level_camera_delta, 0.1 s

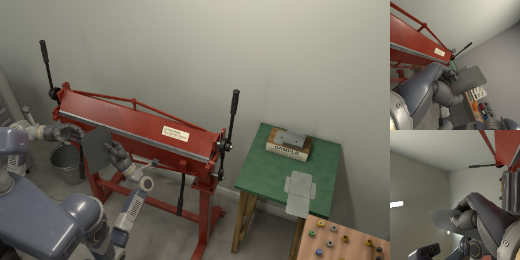R -332 937 895, -41 -85 -32, -45 -12 89, 0, tips 15 43 123, 19 53 125, 5 51 125, -12 49 120, -27 48 108. L -442 910 891, 71 -4 -70, -70 -14 -70, 40, tips 15 -19 125, 21 -74 125, 4 -74 125, -12 -75 121, -28 -77 109. Base. Camera 1945, 0 69 72, 100 0 0

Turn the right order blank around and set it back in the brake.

R500499500500500500500t503527486i501482491m500493496r500499499l500499500 L501500499500500500494t500495500i500503500m500504500r500504500l500504500 B500500500
